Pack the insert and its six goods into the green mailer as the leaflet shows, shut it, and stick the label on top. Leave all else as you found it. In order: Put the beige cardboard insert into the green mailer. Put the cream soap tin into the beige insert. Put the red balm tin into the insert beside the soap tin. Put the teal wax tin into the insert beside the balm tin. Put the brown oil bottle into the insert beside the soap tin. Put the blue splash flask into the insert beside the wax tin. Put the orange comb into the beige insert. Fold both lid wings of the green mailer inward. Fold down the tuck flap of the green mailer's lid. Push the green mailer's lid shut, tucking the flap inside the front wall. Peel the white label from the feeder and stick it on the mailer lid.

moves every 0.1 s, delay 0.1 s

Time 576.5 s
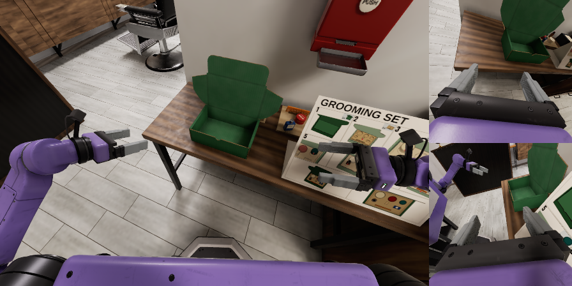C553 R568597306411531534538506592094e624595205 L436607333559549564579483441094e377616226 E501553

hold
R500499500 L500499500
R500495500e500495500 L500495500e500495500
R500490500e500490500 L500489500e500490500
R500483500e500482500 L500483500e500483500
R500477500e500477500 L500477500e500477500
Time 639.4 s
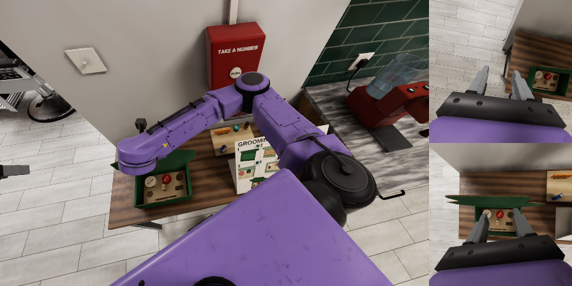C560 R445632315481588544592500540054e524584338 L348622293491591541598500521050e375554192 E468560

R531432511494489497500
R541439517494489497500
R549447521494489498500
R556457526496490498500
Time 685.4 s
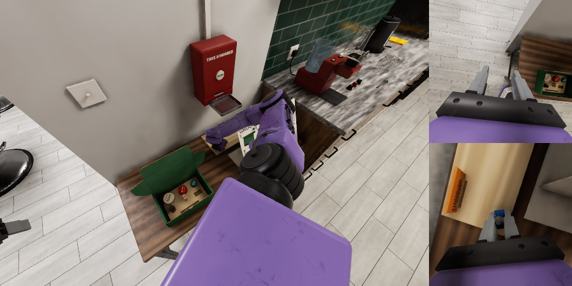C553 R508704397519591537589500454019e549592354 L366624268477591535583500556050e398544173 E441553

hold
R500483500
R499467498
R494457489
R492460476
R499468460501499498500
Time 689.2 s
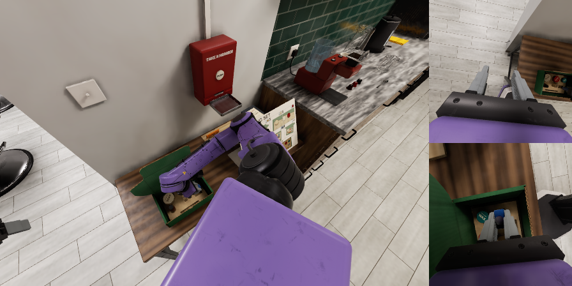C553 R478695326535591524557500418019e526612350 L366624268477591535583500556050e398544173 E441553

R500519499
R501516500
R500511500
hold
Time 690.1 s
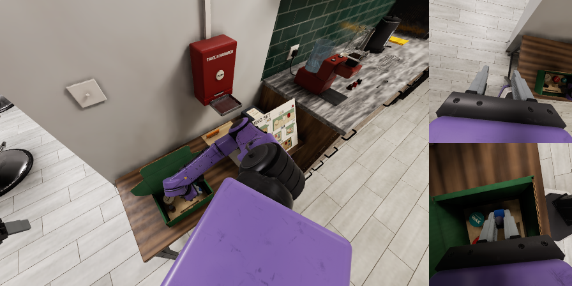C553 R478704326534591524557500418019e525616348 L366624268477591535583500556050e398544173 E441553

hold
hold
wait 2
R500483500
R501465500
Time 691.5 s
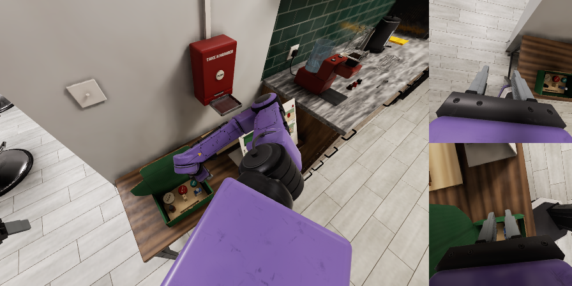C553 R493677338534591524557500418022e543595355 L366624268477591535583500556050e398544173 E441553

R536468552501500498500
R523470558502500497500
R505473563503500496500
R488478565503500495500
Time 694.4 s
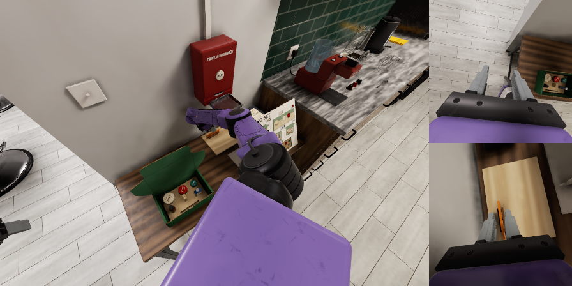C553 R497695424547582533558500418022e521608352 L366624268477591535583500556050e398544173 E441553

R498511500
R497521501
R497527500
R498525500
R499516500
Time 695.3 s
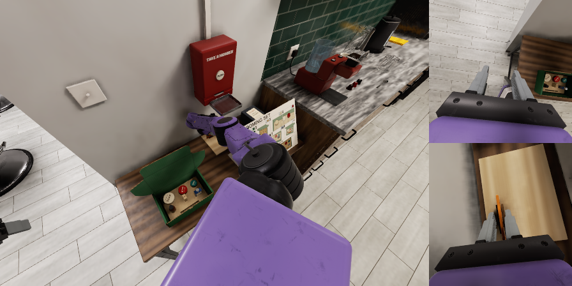C553 R496704424547582533558500418022e510614348 L366624268477591535583500556050e398544173 E441553

hold
hold
hold
hold
R499484500
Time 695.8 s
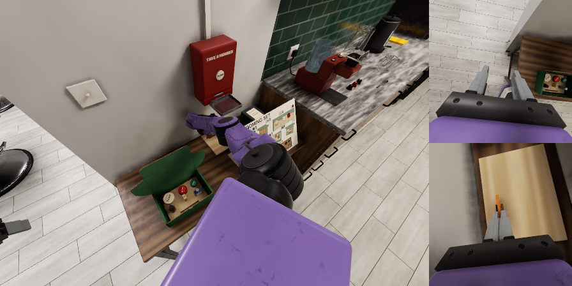C553 R496704424547582533558500419005e511614348 L366624268477591535583500556050e398544173 E441553

R496469497e533482514
R489464487e538480516
R481471475
R473482465
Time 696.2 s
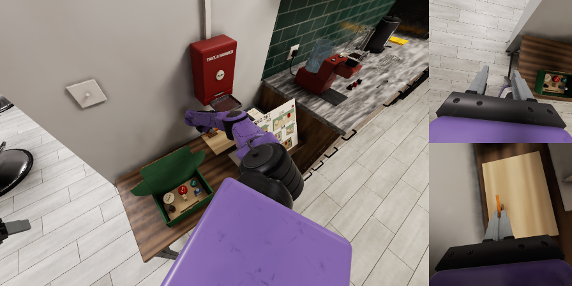C553 R495697423546582533559500419005e519610351 L366624268477591535583500556050e398544173 E441553

R468489460500501500500
R467492458
R468491457
R476483456
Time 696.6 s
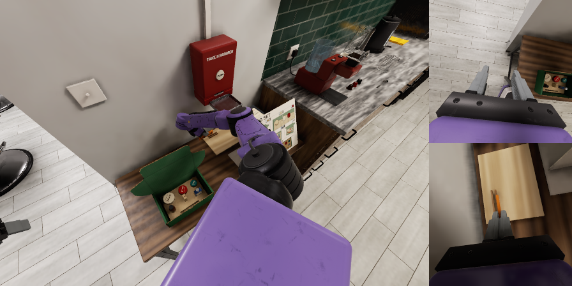C553 R485692410546582534558500419005e522607353 L366624268477591535583500556050e399544173 E441553

R485473455
R501460457499500500500
R513449461
R523443464498500500500
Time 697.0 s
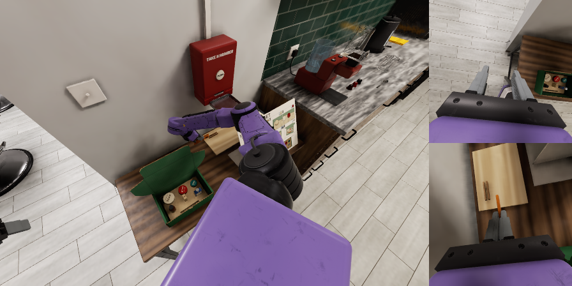C553 R480683397546582534559501419005e526603355 L366624268477591535583500556050e398544173 E441553

R527440466
R528440466498501500500
R528439466498501500500
R527440465498501500500
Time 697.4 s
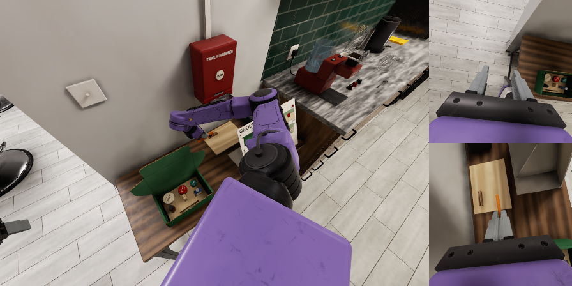C553 R488665386545583533559500419005e540591357 L366624268477591535583500556050e398544173 E441553

R526441463498500500500
R523446457498500500500
R518453449498500500500
R509467440498500501500
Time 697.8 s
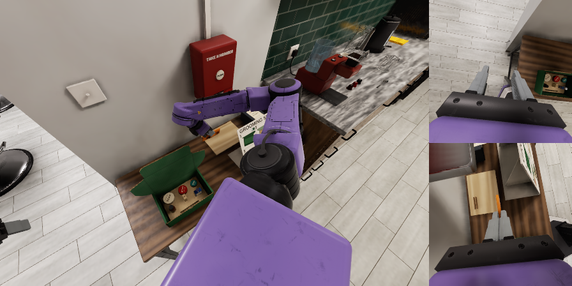C553 R495649376544584532559500419005e552581355 L366624268477591535583500556050e398544173 E441553

R500482434
R490500432499501500500
R482514434500501499500e465524511
R476526437500501498500
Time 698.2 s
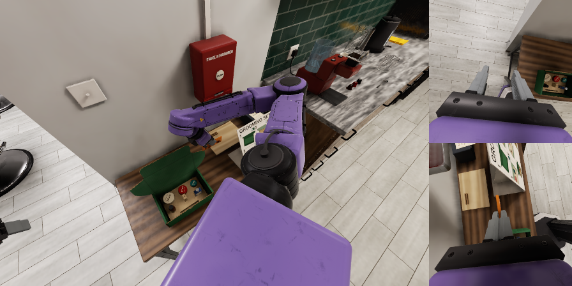C553 R496641357543585531559500419005e554579354 L366624268477591535583500556050e398544173 E441553

R473534440500501498500
R471539444501501499500e439533507
R470542447501501499500e434529502
R469543450501501500500e434526497
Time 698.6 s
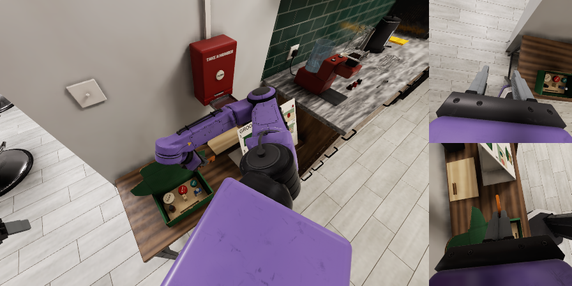C553 R488652336545583531558499419005e538590358 L366624268477591535583500556050e398544173 E441553

R468545452501501500500e437531490
R468547454501501500500
R468548456
R469547459501501500500
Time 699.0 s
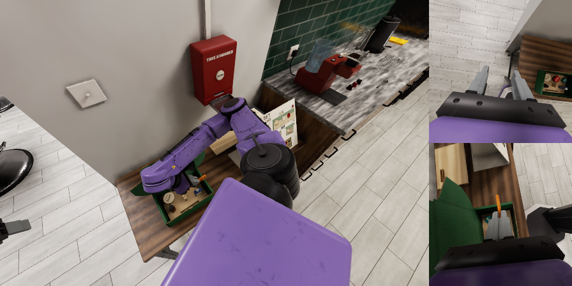C553 R478666321547582532557500418005e517599356 L366624268477591535583500556050e398544173 E441553

R472543463
R480531474
R489517485
hold
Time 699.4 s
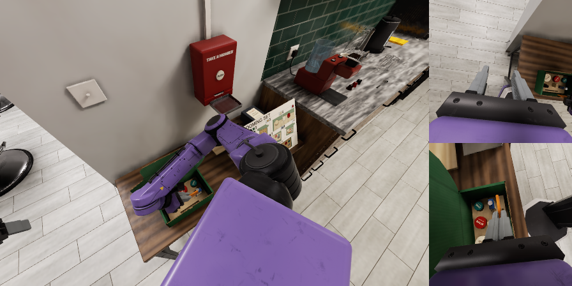C553 R470679310548581533557500418005e504611347 L366624268477591535583500556050e399544173 E441553

hold
hold
hold
hold
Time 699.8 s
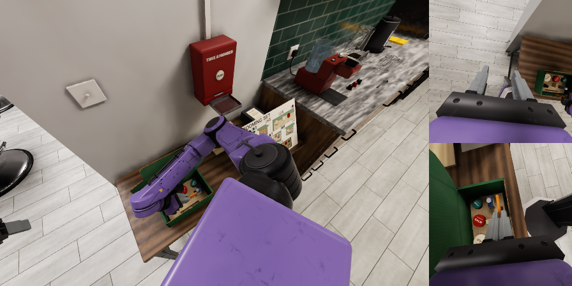C553 R469680309547582533557500418005e503612346 L366624268477591535583500556050e398544173 E441553

R500514500
R500527500
R500538500499500502500
R499539501497500504500
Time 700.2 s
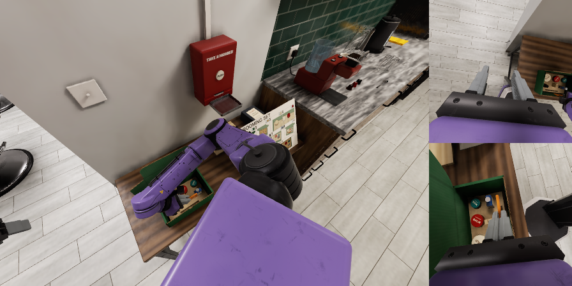C553 R469684309548582533556500417005e503614345 L366624268477591535583500556050e398544173 E441553

R499539501496500506500
R500536501496500507500
R500526501
R501515501498500504500
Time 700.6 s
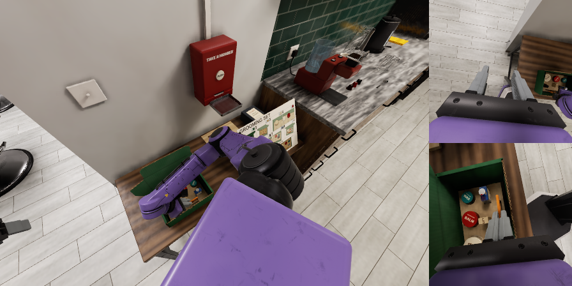C553 R469696309543585529556500417005e507621342 L366624268477591535583500556050e398544173 E441553

hold
hold
R500500499
hold
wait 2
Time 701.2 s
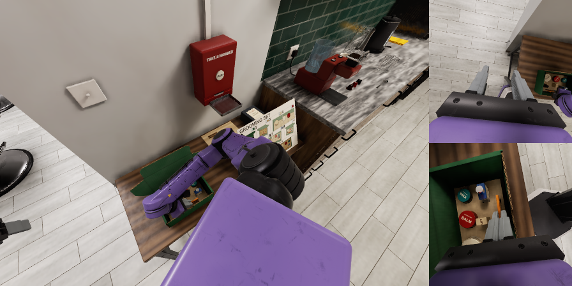C553 R469699309541587528556500417005e510622341 L366624268477591535583500556050e398544173 E441553

R500501500
R501503500
R501505500
R501507500
R501507501501500499500
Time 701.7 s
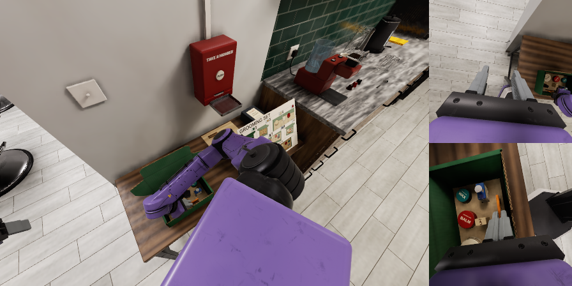C553 R469700309541587528556500417005e510623341 L366624268477591535583500556050e398544173 E441553

R501507501502500498500
R501506501503500495500
R500506500504500494500
R499507499504500494500
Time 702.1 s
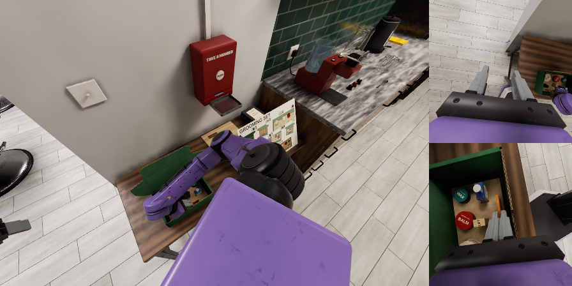C553 R469702310543585530556500417005e509624340 L366624268477591535583500556050e398544173 E441553

R499509499
hold
R500504500
hold
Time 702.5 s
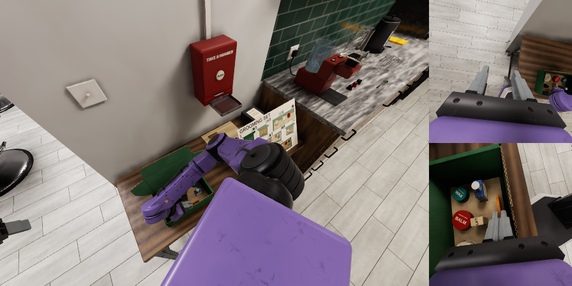C553 R469704309547582533556500417005e505625337 L366624268477591535583500556050e398544173 E441553

hold
hold
R500500500500500500510
R500500500500500500508
hold
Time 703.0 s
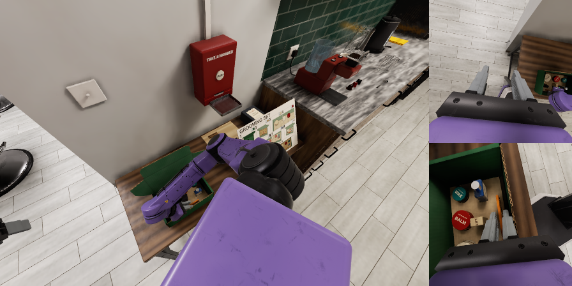C553 R469705309547582533556500417015e505625337 L366624268477591535583500556050e398544173 E441553

hold
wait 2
R500489500
R500477500
R500463500
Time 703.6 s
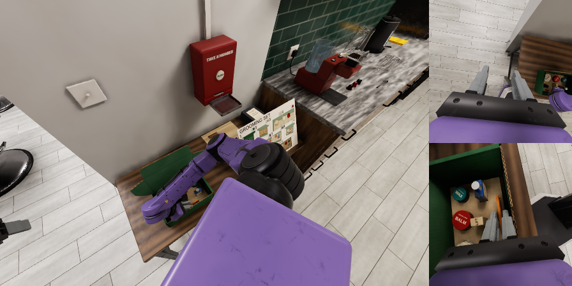C553 R469703309547582532556500417013e505625337 L366624268477591535583500556050e398544173 E441553

R500455500
R500455500
R500460500500500499500
R501472500
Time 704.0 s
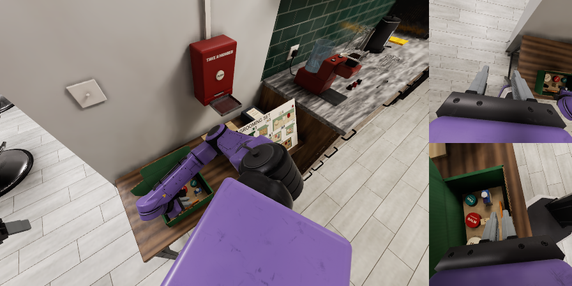C553 R469692309546582532556501417013e504619342 L366624268477591535583500556050e398544173 E441553

hold
hold
hold
hold
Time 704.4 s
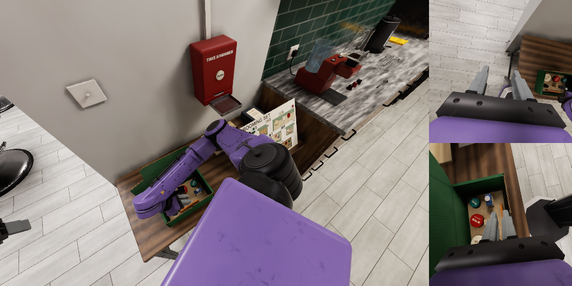C553 R469685309547582533557500418013e503615345 L366624268477591535583500556050e398544173 E441553

B500500499
B499500492
B496500480
L501500501 B493500464
B490500450
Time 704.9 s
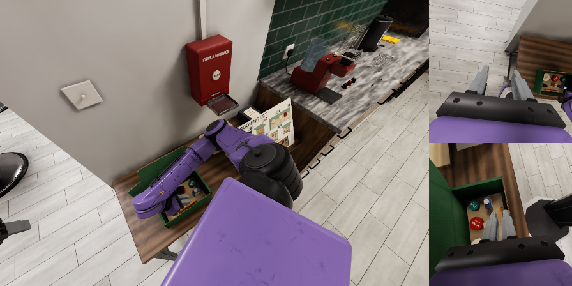C553 R470685310547582533556500417013e502615345 L366625269477591535583499556050e399544172 E441553

R502500501 L503499502 B489501438
B487501429
B486501423
R501500500 L500500501 B485501420
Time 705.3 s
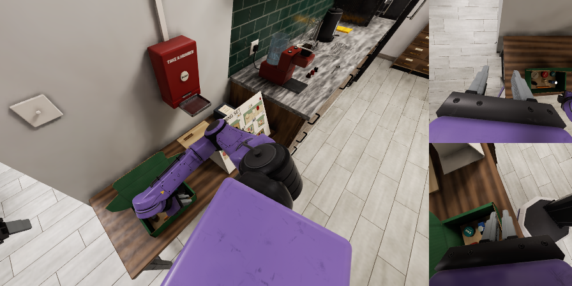C553 R469685309547582532556500417013e500615345 L366624269477591535583500556050e399544171 E441553

B485501420
B485501424
B486501431
B489501441
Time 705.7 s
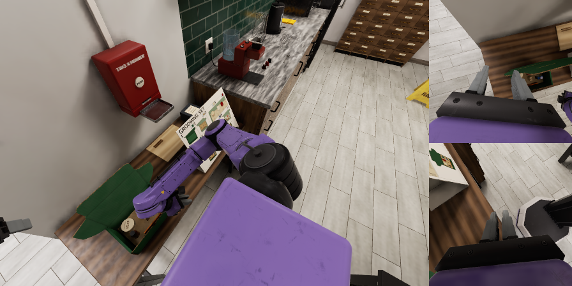C553 R469685309547582532556500417013e500615345 L366624269477591535583500556050e399544171 E441553

L499500498 B491500453
R498500499 B494500467
B496500482
L499500498
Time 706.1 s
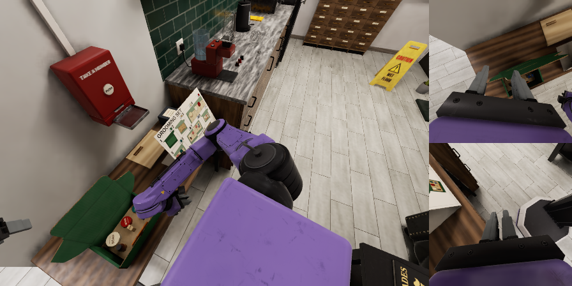C553 R469685309547582532556500417013e502615345 L366624269477591535583500556050e398544173 E441553

L499500498
L499500498
hold
R500500500
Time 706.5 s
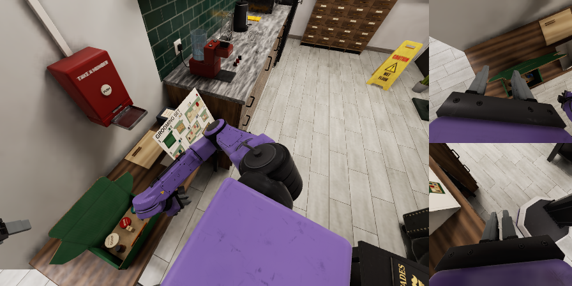C553 R469685310547582533556500417013e504615345 L366624268477591535583500556050e398544173 E441553

hold
hold
R498499501500499500527 L500500499500501500490
R486492506500493500500 L501502498499507500500
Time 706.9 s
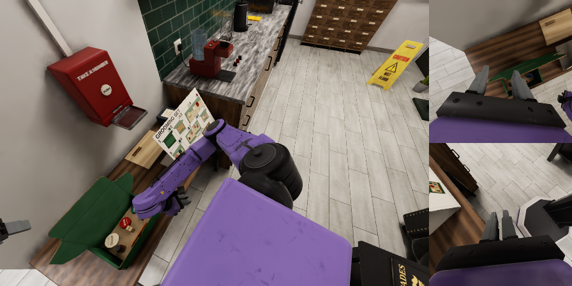C553 R469685309547582533556500417013e503615345 L366624268477591535583500556050e398544173 E441553

R472485512499486501500 L502505497498514500500
R460478517499479501500 L502507496498520499500
R454476520498475501500 L502509494498523499500
R452475520498474501500 L502509494498524499500
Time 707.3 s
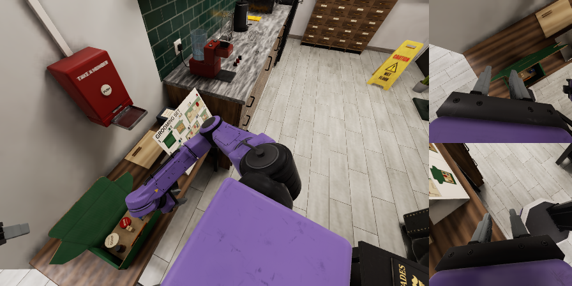C553 R461681313541583538568500427040e499611345 L366626268482591536590500543040e397546172 E441553

R453475520498474502500 L503509494497524499500
R455476519499474502500 L503508494497523500500
R458478518499474502500 L504509494497523499500
R464482515499475501500 L503509494497524499500
